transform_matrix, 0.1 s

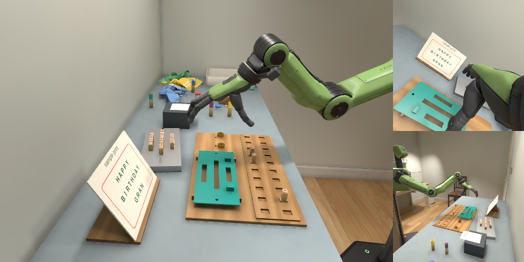R 670 -439 185, 2 -2 -100, 76 -65 3, 96, tips 15 -33 110, 21 126 110, 4 126 112, -12 127 109. Base. Camera 1139 51 482, -56 -71 -42, -79 61 3
matrix: 0.653 0.757 0.021 0.670 0.757 -0.653 -0.016 -0.439 0.002 0.026 -1.000 0.185; gripper: 0.096; thumb: 0.015 -0.033 0.110; index: 0.021 0.126 0.110; middle: 0.004 0.126 0.112; ring: -0.012 0.127 0.109
base: 0.000 0.000 0.000

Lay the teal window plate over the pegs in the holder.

matrix: 0.653 0.757 0.018 0.670 0.757 -0.653 -0.019 -0.439 -0.003 0.026 -1.000 0.136; thumb: 0.015 -0.032 0.110; index: 0.021 0.125 0.111; middle: 0.004 0.125 0.112; ring: -0.012 0.125 0.110
